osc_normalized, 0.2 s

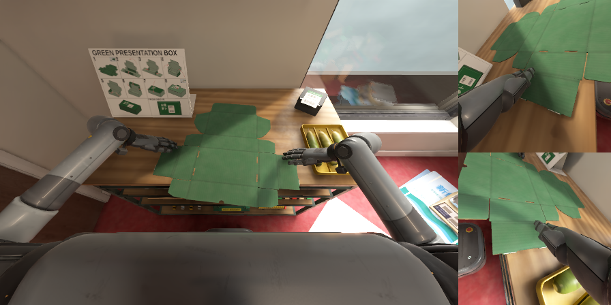R 386 -315 813, -25 -5 -97, 70 68 -22, 29, tips 58 103 74, 33 143 97, 6 155 99, -22 145 95. L 446 320 815, -25 9 -96, -66 71 24, 28, tips 58 -103 74, 33 -143 96, 6 -154 100, -22 -144 97. Base. Head 0 58. Camera 118 0 1390, 53 0 -85, 0 -100 0

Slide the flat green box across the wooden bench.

[-0.004, 0.001, -0.007, 0.002, -0.006, 0.008, 0.47, 0.000, 0.000, 0.000, 0.000, 0.000, 0.000, 0.000, -0.004, 0.007, 0.000, -0.004, 0.006, -0.154, 0.002, 0.000, -0.001, -0.010, 0.030, 0.48, 0.000, 0.000, 0.000, 0.000, 0.000, 0.000, 0.000, 0.003, 0.008, 0.000, 0.000, 0.000, 0.000, 0.000, 0.000, 0.000, 0.000]
